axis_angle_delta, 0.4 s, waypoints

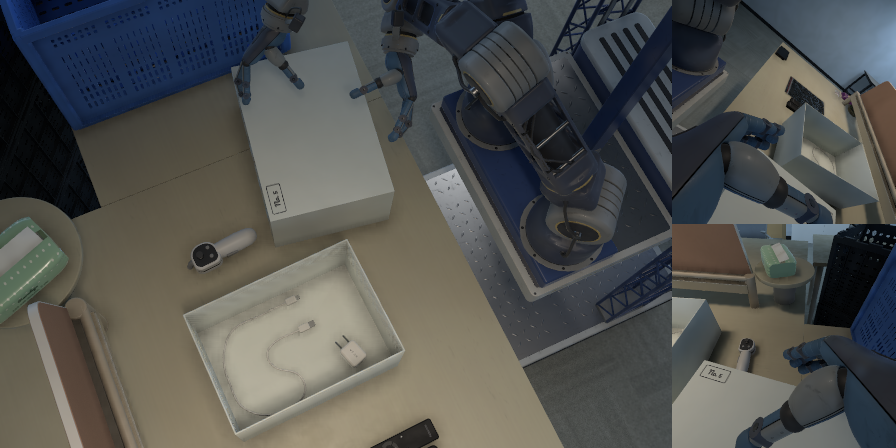R 622 -263 289, -2 69 -72, 93 -26 -27, 81, tips 13 -10 103, 18 89 104, 3 90 105, -11 90 102. L 478 -144 300, 92 35 -18, 39 -83 39, 81, tips 13 10 103, 18 -89 104, 3 -89 105, -11 -90 102. Camera 815 407 1550, -15 -30 -94, -91 41 1

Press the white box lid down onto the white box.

right position: 2.2 -2.1 -4.6; rotation: -0.28 0.49 0.82 17.6
left position: -2.7 -9.7 -5.8; rotation: -0.80 0.34 0.49 12.1
